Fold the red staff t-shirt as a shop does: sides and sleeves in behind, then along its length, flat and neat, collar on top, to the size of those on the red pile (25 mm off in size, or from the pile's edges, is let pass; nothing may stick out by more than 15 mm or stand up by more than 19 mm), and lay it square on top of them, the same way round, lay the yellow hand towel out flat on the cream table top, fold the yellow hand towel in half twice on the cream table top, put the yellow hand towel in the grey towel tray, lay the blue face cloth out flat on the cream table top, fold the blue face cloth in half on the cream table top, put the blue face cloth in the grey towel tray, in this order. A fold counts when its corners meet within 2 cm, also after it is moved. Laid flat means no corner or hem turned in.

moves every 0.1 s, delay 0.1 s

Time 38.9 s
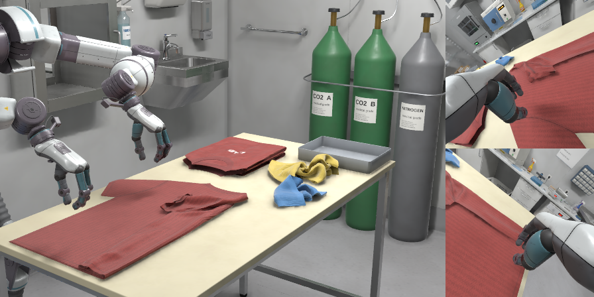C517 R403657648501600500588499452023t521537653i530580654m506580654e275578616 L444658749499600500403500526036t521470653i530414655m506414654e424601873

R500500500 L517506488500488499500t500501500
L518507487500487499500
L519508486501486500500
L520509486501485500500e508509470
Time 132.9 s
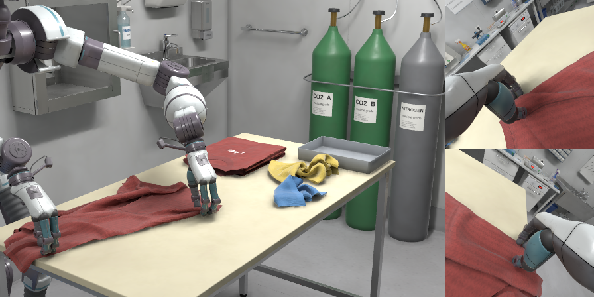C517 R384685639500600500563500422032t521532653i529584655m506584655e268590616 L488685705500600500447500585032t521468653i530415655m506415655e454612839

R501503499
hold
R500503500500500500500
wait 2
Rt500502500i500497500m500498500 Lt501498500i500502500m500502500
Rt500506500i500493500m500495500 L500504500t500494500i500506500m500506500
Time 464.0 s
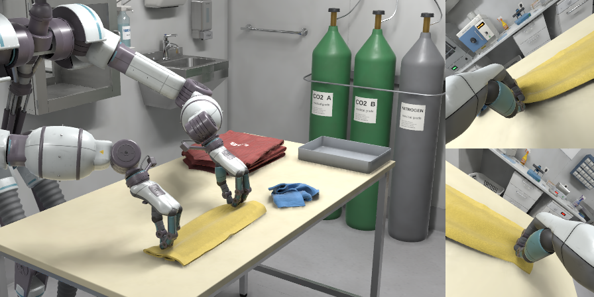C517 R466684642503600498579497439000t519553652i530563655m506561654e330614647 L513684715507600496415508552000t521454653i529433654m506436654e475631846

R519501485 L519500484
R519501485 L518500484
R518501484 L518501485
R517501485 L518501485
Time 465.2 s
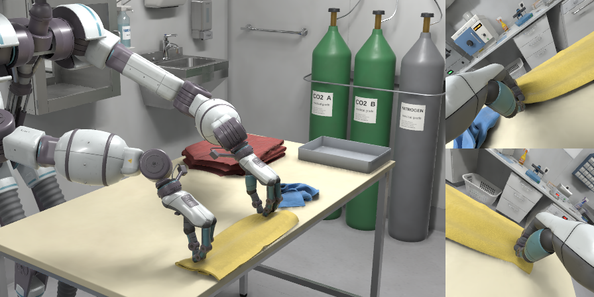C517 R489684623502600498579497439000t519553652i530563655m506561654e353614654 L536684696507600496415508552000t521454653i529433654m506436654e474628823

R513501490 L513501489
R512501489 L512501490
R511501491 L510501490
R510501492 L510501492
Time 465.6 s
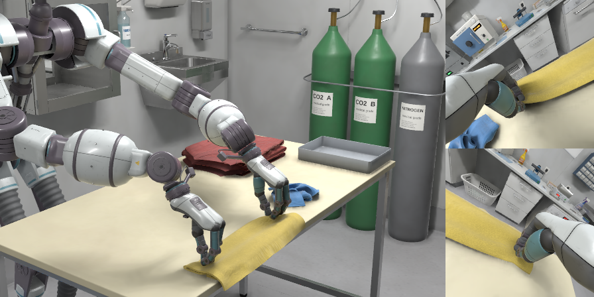C517 R494684619502600498579497439000t519553652i530563655m506561654e360614657 L541684691507600496415508552000t521454653i529433654m506436654e474626816

R509502493 L509501493
R508502493 L508501493
R506501495 L506501495
hold
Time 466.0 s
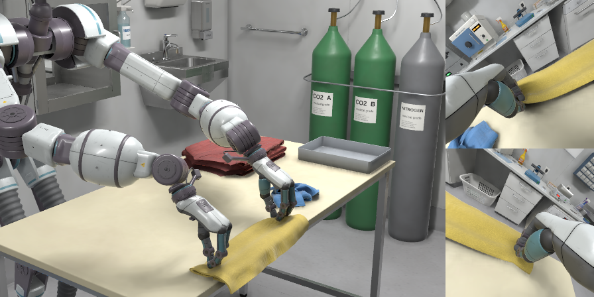C517 R498684615503600498579497439000t519553652i530563655m506561654e366613660 L545684688507600495415509552000t521454653i529433654m506436654e473625810

hold
hold
hold
R500502499
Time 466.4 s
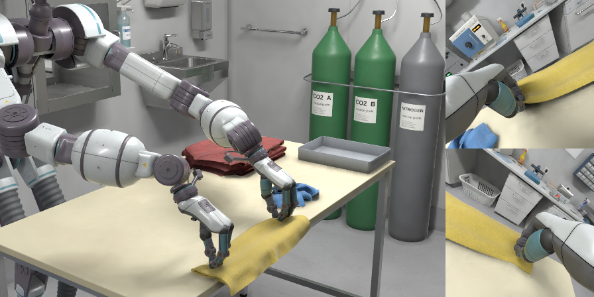C517 R499684615503600498579496439000t519553652i530563655m506561654e366613660 L546684688508600495415509552000t521454653i529433654m506436654e473625810

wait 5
L501501499
L502501498
L504500497500501499500
L505500495499501498500
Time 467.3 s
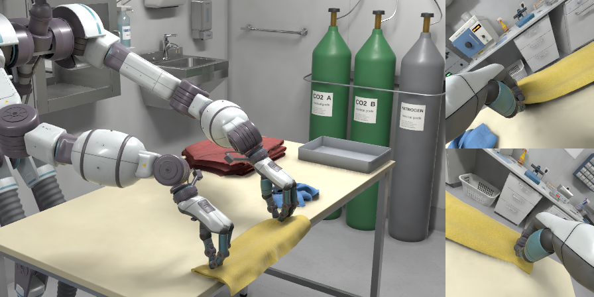C517 R499684615503600498579496439000t519553652i530563655m506561654e366613660 L546684687508600495415509552000t521454653i529433654m506436654e473625809

L506499494499501498500
L507499494499501498500
L509498493498501498500
L509499492498501497500
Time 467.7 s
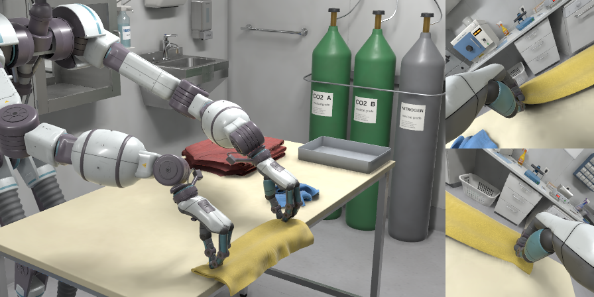C517 R499684615503600498579496439000t519553652i530563655m506561654e366613660 L549683685511599494416512554000t521454652i529433654m506436654e472624807

L508498492498500497500
L508498492498500497500t502485495
L509497493499501498500m500506497
L508498494499501498500
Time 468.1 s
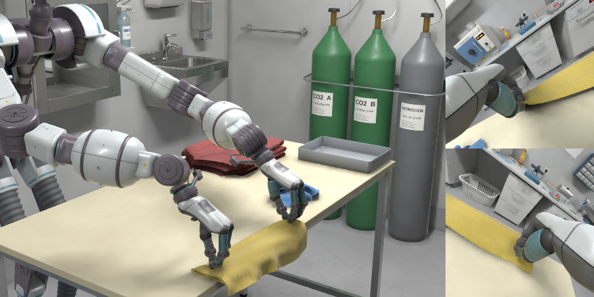C517 R499684615503600498579496439000t519553652i530563655m506561654e366613660 L553682681514599491417517554000t521453652i529433654m506436655e471623804

L506499494498501498500
L505500495498501498500
L504499497
L503500498
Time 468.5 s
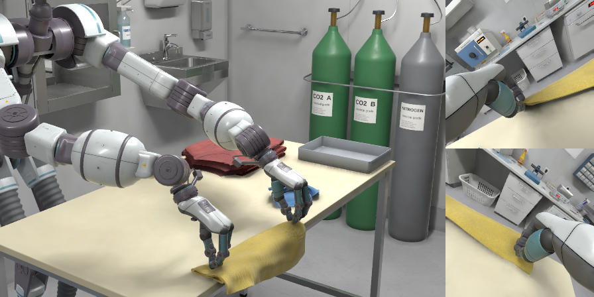C517 R499684615503600498579496439000t519553652i530563655m506561654e366613660 L556681679517598489419520555000t521453652i529433654m505436654e471622800

hold
hold
L500500500
hold
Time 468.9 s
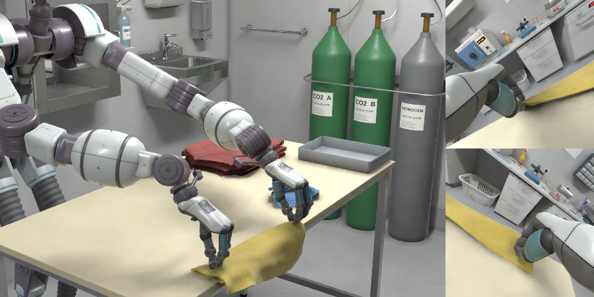C517 R499684615503600498579496439000t519553652i530563655m506561654e366613660 L556681679517598489419520555000t521453652i529433654m505436654e471622800

hold
hold
hold
hold
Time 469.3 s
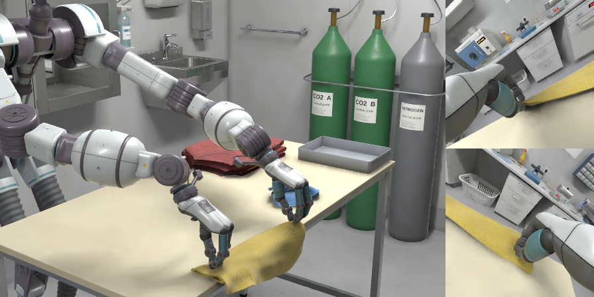C517 R499684615503600498579496439000t519553652i530563655m506561654e366613660 L556681679517598489419520555000t521453652i529433654m505436654e471622800

hold
hold
hold
hold
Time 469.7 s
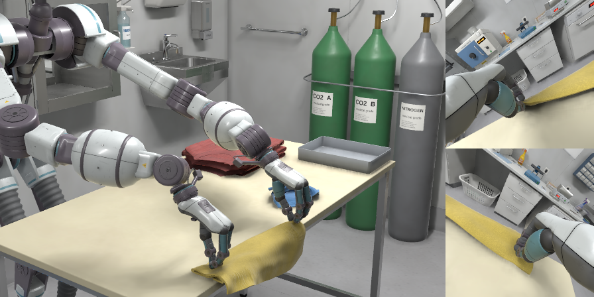C517 R499684615503600498579496439000t519553652i530563655m506561654e366613660 L556681679517598489419520555000t521453652i529433654m505436654e471622800

hold
hold
hold
hold
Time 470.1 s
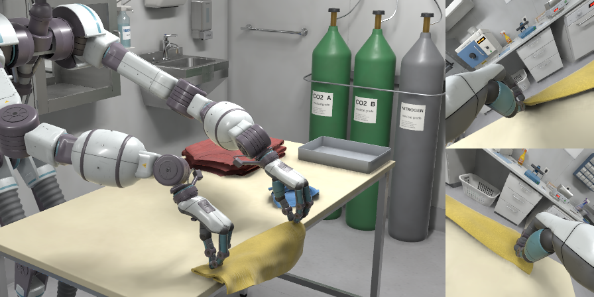C517 R499684615503600498579496439000t519553652i530563655m506561654e366613660 L556681679517598489419520555000t521453652i529433654m505436654e471622800

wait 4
R501501499
R502501498
R503502497
R505502497
R506501497
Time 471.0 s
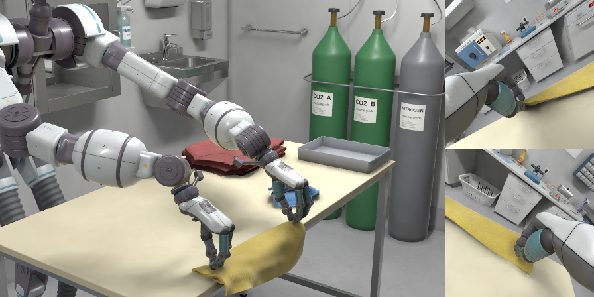C517 R500685614503600498579496439000t519553652i530563655m506561654e367613661 L556681679517598489419520555000t521453652i529433654m505436654e471622800

R506501497
R505502496
R505502496
R504501497
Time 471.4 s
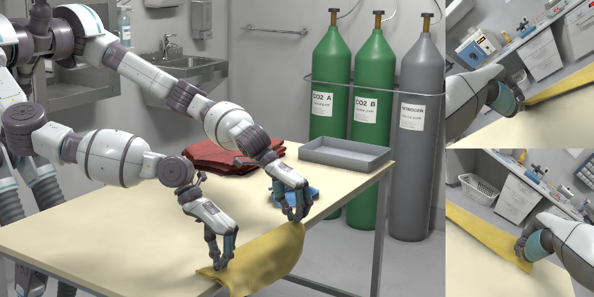C517 R502684612503600498579497439000t519553652i530563655m506561654e371612663 L556681679517598489419520555000t521453652i529433654m505436654e471622800

R504501498
hold
R501502500
R501502500
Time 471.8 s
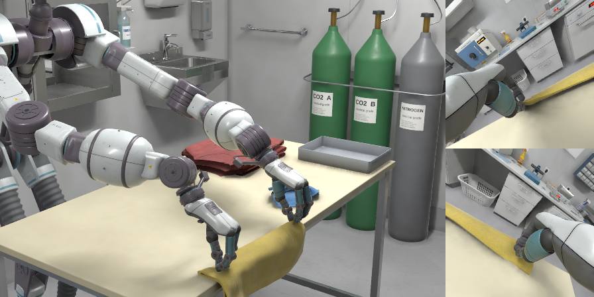C517 R503684611503600498579497439000t519553652i530563655m506561654e373612664 L556681679517598489419520555000t521453652i529433654m505436654e471622800

hold
hold
hold
hold
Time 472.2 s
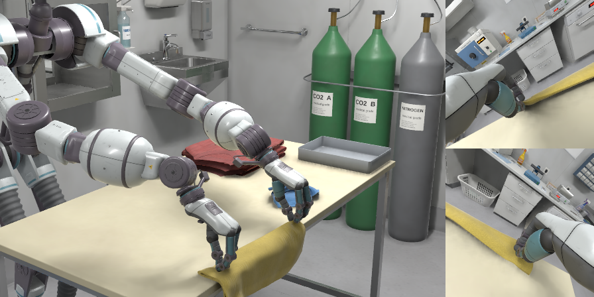C517 R503684611503600498579496439000t519553652i530563655m506561653e374612665 L556681679517598489419520555000t521453652i529433654m505436654e471622800

hold
hold
hold
hold
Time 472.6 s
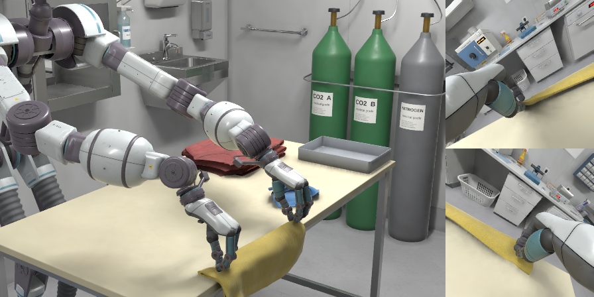C517 R503684611503600498579496439000t519553652i530563655m506561653e374612665 L556681679517598489419520555000t521453652i529433654m505436654e471622800

hold
R500502501
R499502501 L498501501500500499500
R498502501 L496501503
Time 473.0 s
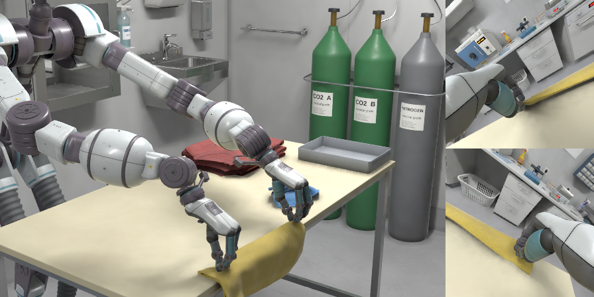C517 R503684612503600498579496439000t519553652i530563655m506561654e373612664 L556681679517598489419520555000t521453652i529433654m505436654e471622800

R497502502 L495501505
R496502503 L494500505e503502512
R496502503 L491501506499500499500e504504513
R495502504 L490502507e502505516
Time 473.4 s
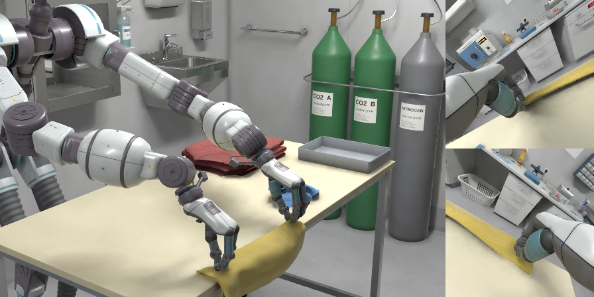C517 R502685612503600498579496439000t519554652i530563655m506561654e372612663 L554681681518598488419522555000t521453652i529433654m505436654e471623804

R494502504 L489502508
R494502505 L488502508500500500500
R493502505 L488502509499499500500
R493501505 L488501509
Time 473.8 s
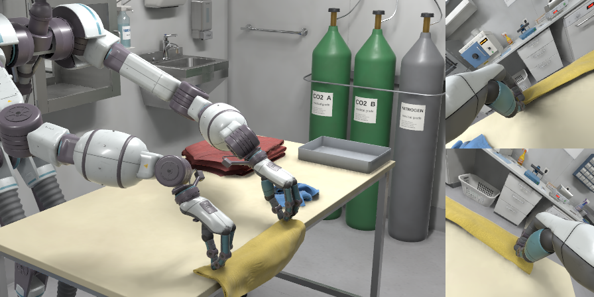C517 R499684614503600497579496439000t519554652i530563655m506561654e367613661 L548682685520597487419523554000t521453652i529433654m505436654e472627813

R492502505 L487502510500500499500
R492502506 L487501510
R492502506 L486502510500500500500
R492502506 L487501510
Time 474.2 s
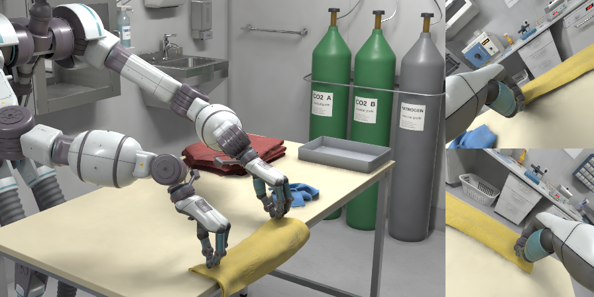C517 R497684616503600497579496439000t519554652i530563655m506561654e364614659 L543682689521597487419524554000t521453652i529433654m505436654e472630818

R492502506 L487501509e502503515
R490501506 L486501509e502502515
R488502507 L485501509e500504515
R486501507 L483500510e499505515
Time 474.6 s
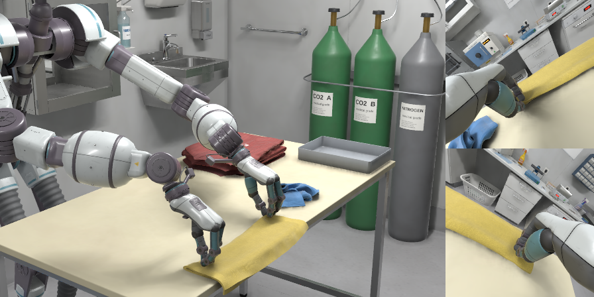C517 R492684619503600497579496439000t519554652i530563655m506561654e357615656 L536683693521597487419525554000t521453652i529433654m505436654e473632826

R483502508 L481501511500500500500e499505516
R480502509 L478500510
R478502509 L477501511
R477502509e475500491 L476500511
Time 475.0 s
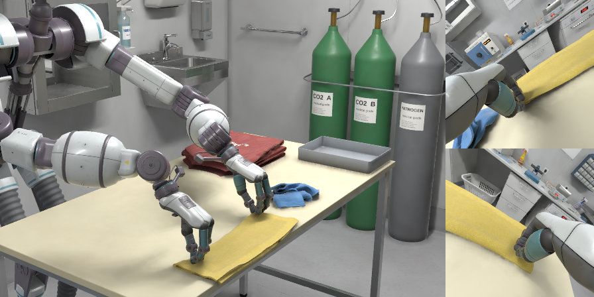C517 R485684622503600497579496439000t519554652i530563655m506561654e350616654 L528683697521597486419525553000t521453652i529433654m505436654e472634832

R476502510e475499491 L476501510
R475502510e474500492 L476501510
R475502510e475501493 L476501510
R476501509e476500494 L476501509
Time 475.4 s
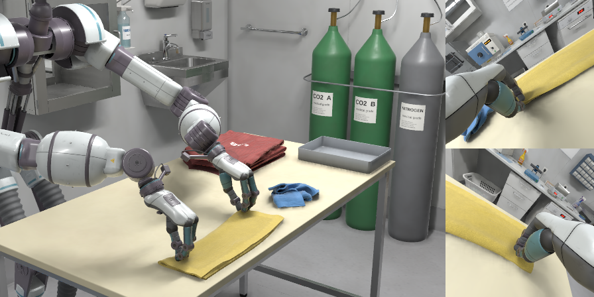C517 R475684626503600497579496439000t519554652i530563655m506561654e339616650 L518683702521597486419525553000t521453652i529433654m505436654e471637838

R477502509e478500495 L478501509
R479502508e480499495 L481500508
R481502508 L482501507
R484502507 L484500506
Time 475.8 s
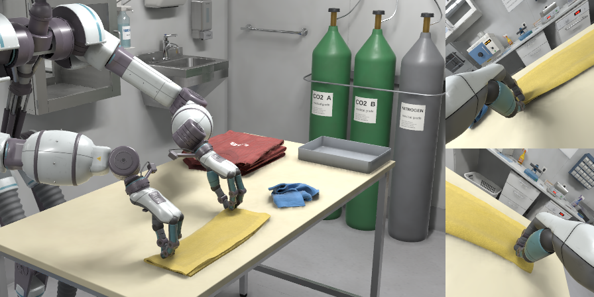C517 R466684630503600497579496439000t519554652i530563655m506561654e329616648 L508683706521597486419525554000t521453652i529433654m505436654e470639843

R487502505 L488500505
R490502504 L492501503
R493502502 L495501502
Le502497501
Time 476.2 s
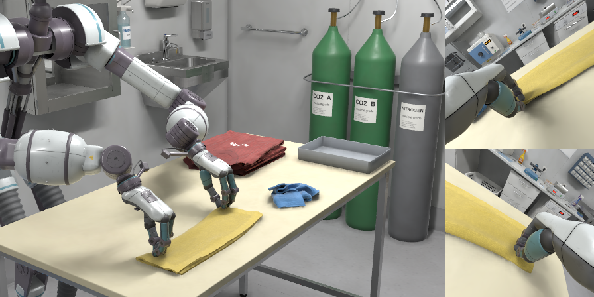C517 R461684632503600498579496439000t519554652i530563655m506561654e324616647 L503683707521597486419525553000t521453652i529433654m505436654e469641845

hold
hold
hold
hold
R498502500 L498500499
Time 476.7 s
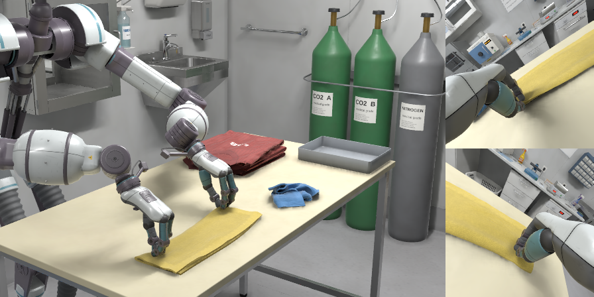C517 R461684632503600498579496439000t519554652i530563655m506561654e323616646 L503683708521597487419525554000t521453652i529433654m505436654e469640846

R496502500 L497500499
R493502500 L494501499
R491501499 L491501498499500499500
R488501498 L488500498
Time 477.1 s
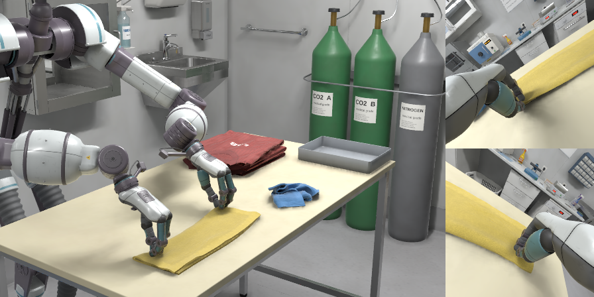C517 R459684632503600498579496439000t519554652i530563655m506561654e322616646 L501683707521597487419525553000t521453652i529433654m505436654e469640845

R485502497 L486500498499500499500
R482502497 L485500497499500498500
R480502498 L482501496499500498500
R479502497 L480500496499500498500
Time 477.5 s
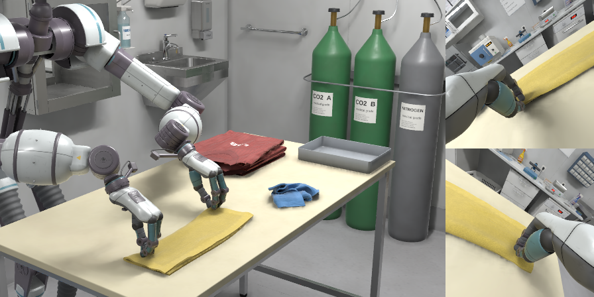C517 R452684631503600498579496439000t519554652i530563655m506561654e316615645 L495683706523596485420528553000t521453652i529433654m505436654e467643845

R477502497e479493497 L478501496499500498500e495506497
R475501497e477491497 L477501496498500497500e495506496
R474501496 L476500496498500497500
R473502497 L475501496499500498500
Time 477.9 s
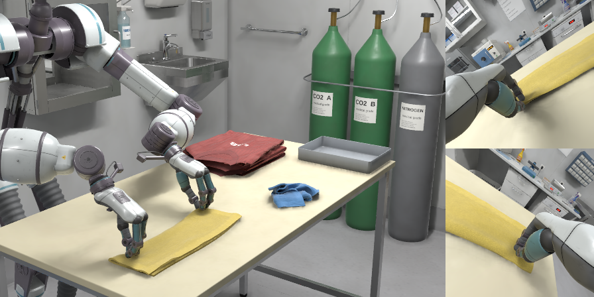C517 R443684630503600497579496439000t519554652i530563655m506561654e307612644 L486683704527595482421532552000t521453652i529432654m505436655e465646844

R472501496 L474500495498500498500
R471502496 L473501495498500497500
R472501496 L474500495498500497500
R471502496 L474500495499500497500e493508492
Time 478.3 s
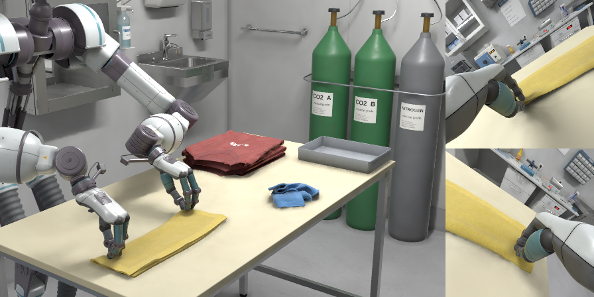C517 R431684628503600497579496439000t519554652i530563655m506561654e296609644 L474683702530593480422537551000t521453652i529432654m505436655e461651841

R471502496 L473501495499500497500e493507491
R471501496 L474501495498500497500e492509491
R472502497 L474501496498500498500e491510492
R473502497 L474500496498500498500e490509491
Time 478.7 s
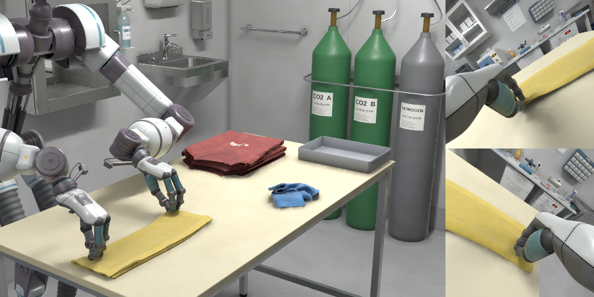C517 R419684626503600497579496439000t519554652i530563655m506561654e285605644 L463683700534591477424541550000t521453652i529432654m505436655e457654838

R473501497 L476500495498500497500
R474502497 L477502496499500497500
R476502497 L478501496499500498500
R478501497 L480500496499500498500
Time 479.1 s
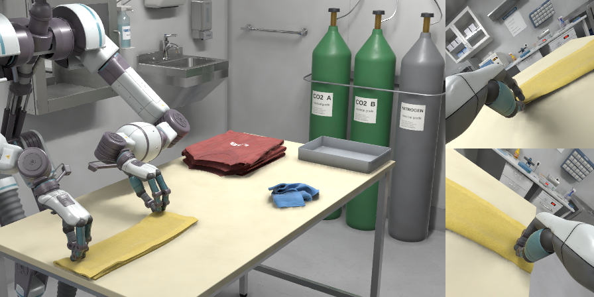C517 R407684625503600497579496439000t519554652i530563655m506561654e273600646 L452683698538589475426546549000t521453652i529432654m505436655e452659834

R480501497 L481501497499500498500e493506492
R482502498 L483500497499500498500e495504493
R484502498 L486500497499500499500e495504494
R487501498 L488501498499500499500e494504495
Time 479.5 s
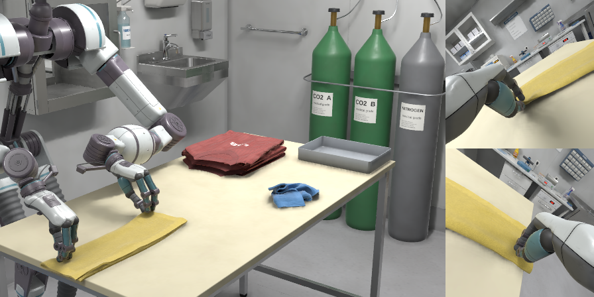C517 R400684624503600498579496439000t519554652i530563655m506561654e268597647 L445683697540587473427548549000t521453652i529432654m505436655e450661831

R489501499 L490501498
R492501500 L494500498
R495502500 L496500499500500499500
hold
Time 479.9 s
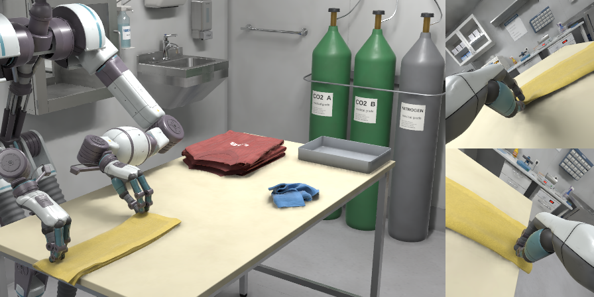C517 R396684623503600498579496439000t519554652i530563655m506561654e264594648 L441683696541587472428550548000t521452652i529432654m505436655e447663829

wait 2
Rt504513495m501497498
Rt503502498i500498499m500505500 Lt502493498i500503498m501499499
Rt502484501i500518502m499518501 Lt501505500i501493500m500489500
Rt503479502i500524500m500522502 Lt500512501i501488500m500484500
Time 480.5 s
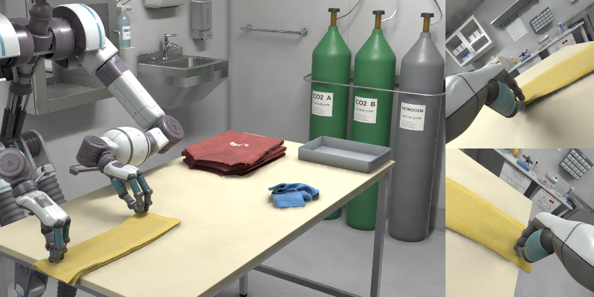C517 R396684623503600498579496439000t519553652i530564655m506562653e264594648 L441683696542587472428550548000t521452652i529432654m506435655e447663829

Rt502473502i500522500m500524501 Lt500515502i500488501m500485500
Rt501476500i500520498m501520500 Lt500509501m500492500
Ri500514498m501515499 Lm500498500
Rt499497500
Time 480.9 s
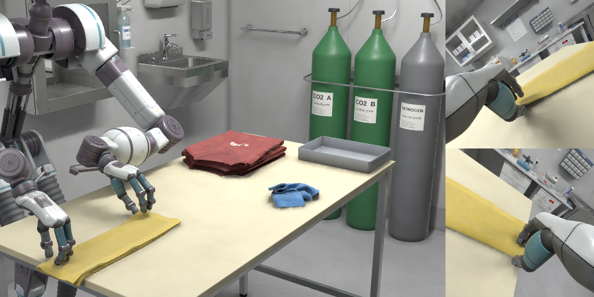C517 R396685623503600498579496439042t522527653i530588655m506589654e264594648 L441683696542587472428550548025t521465653i530419655m506418654e447663829

Rt499503500
Ri499501500
Rt500503500i499499501m500499501
Ri500497501m500497501
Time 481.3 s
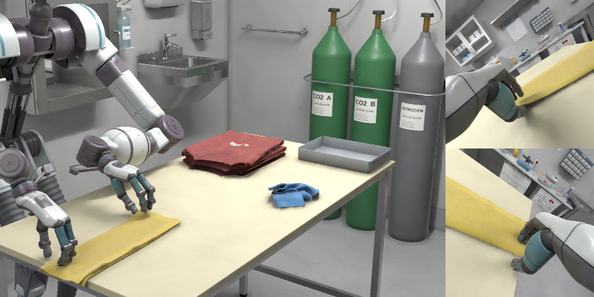C517 R396685623503600498579496439052t521525653i530597653m506597653e264594648 L441683696542587472428550548026t521465653i530418655m506419654e447663829

Ri500496501m499496501
Ri500496501m499496501 L498500502
R500500500i500496501m499496501 L496500503
R499498500i500496500m500497500 L493499505i500501500
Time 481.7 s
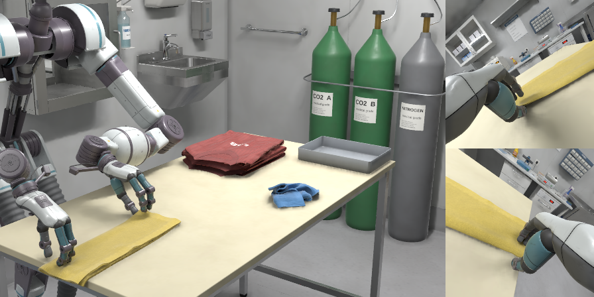C517 R396685623503600498579496439047t521526653i529593655m506593655e264594648 L440683697542587472428550548026t521465653i530418655m506419654e447663829

R499495500m500497500 L491499506
R500492500 L491498506
R501488500 L493498505e501500501
R501486500 L495496504501502501500
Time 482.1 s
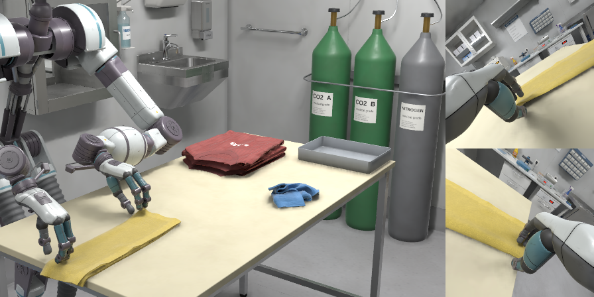C517 R395681623503600498579497439044t521526653i529590654m506590655e263593648 L437682699542587472428550548026t521466653i530419655m506419654e446664830

R501486500m500501499 L497493503502505503500
R502487501500498500500 L498489501504509504500
R504488502500495500500i500501500m500501500 L499487500506513505500
R508489503500493499500 L499486499506515506500e522480508
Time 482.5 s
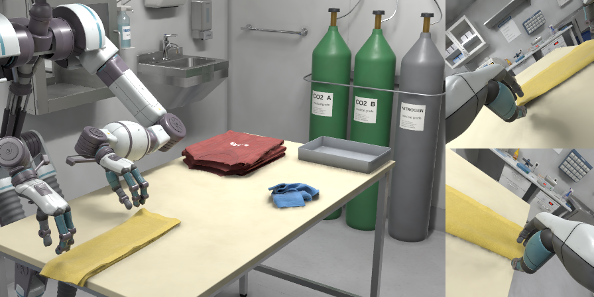C517 R396676624503600498581496441044t522526653i529590654m506590654e262591648 L435679700535589472431545557026t521466653i530419655m506419654e449662832

R511489504500491499500 L499487499506515507500e523478508
R513489505500488499500 L499486499506516507500e522477507
R514489506500486499500 L500487498506516506500e522477506
R516489508500484499500 L500487498506516506500e521476505
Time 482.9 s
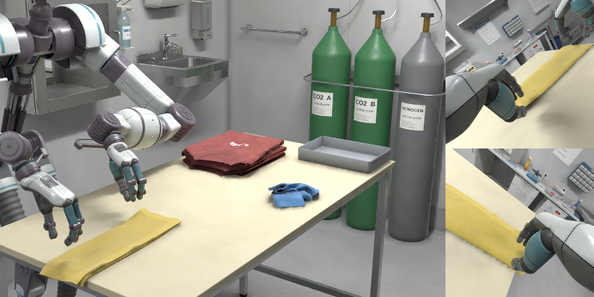C517 R402670626505600498590495457044t521526653i529591654m505591655e264590647 L434672700520595475445532577026t521466653i530419655m506419654e461650836

R518490508500483499500 L500488497506515506500e519476503
R519490508500483499500 L500490496505515505500e517477501
R518491508500483499500e513500495 L500492494505515504500e516478498
R517492507500484498500 L500491493506515503500e516477494
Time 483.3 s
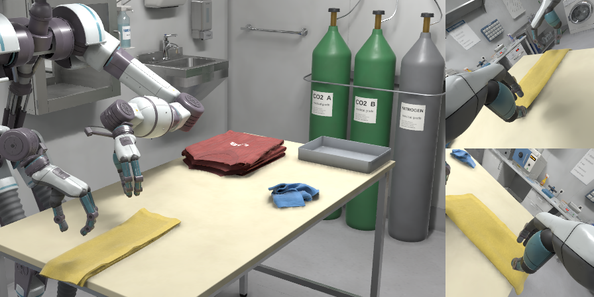C517 R409667630506600499597494478044t521526653i529591654m505591655e268591646 L433669698509597480460522589026t521466653i530419655m506419654e467643836

R516493507500484498500 L501490491506516502500e516474491
R514495507500484498500 L501492490507516501500
R515495507500485498500 L501492490507516501500
R515496506501485498500 L500492490507516501500
